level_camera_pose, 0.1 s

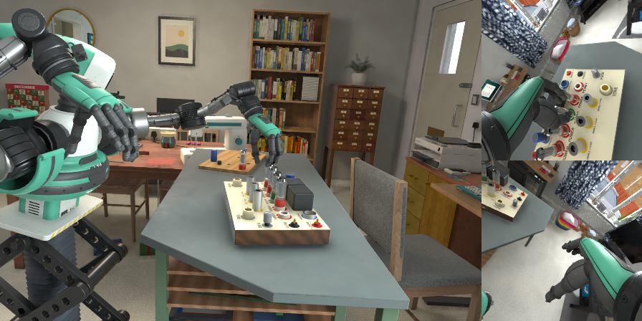R -240 147 619, 1 100 0, 99 -1 -15, 96, tips 15 -12 123, 21 106 124, 4 106 125, -13 107 122, -28 104 102. L 79 249 1014, -1 100 0, -79 -1 61, 25, tips 15 -27 124, 23 -67 125, 6 -66 125, -10 -40 64, -21 -39 59. Base. Camera 433, 1 24 97, 100 -5 0
R440537405501600500599499485096t500500500i500500500m500500500r500500500l500500500 L520562504499600500421499561025t500500500i500500500m500500500r500500500l500500500 B500500500

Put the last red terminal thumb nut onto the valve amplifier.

L519564517499600500417499556025t501499500r500500501
